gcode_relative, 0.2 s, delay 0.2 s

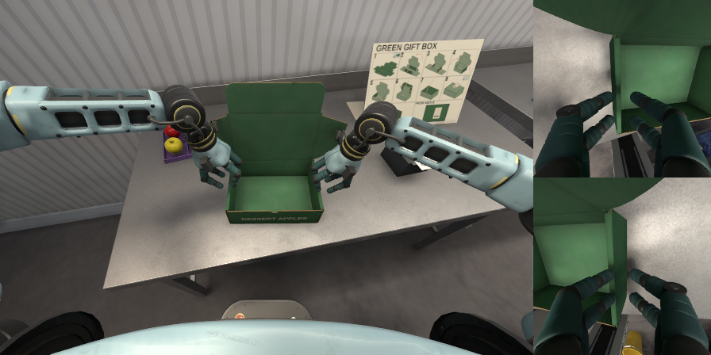R 445 -160 91, 0 25 -97, 1 -97 -24, 19, tips 19 -18 130, 19 17 131, -19 18 131, -19 -18 130. L 439 108 123, 0 -21 -98, 0 -98 21, 20, tips 19 18 131, 19 -19 131, -19 -18 131, -19 18 131. Base. Head 0 54. Camera 122 1 562, 59 0 -81, 0 -100 0

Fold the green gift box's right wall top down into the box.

T1 G91 G1 X0.4 Y-0.3 Z6.9 A0.0 B0.0 C0.0 S0.0
T1 M100 (thumb) 0.0 0.2 0.2
T1 M100 (index) 0.0 0.7 0.8
T1 M100 (middle) 0.0 0.8 0.9
T1 M100 (ring) 0.0 0.5 0.3
T2 G91 G1 X-1.6 Y19.2 Z-0.6 A0.5 B-0.7 C-0.5 S20.0
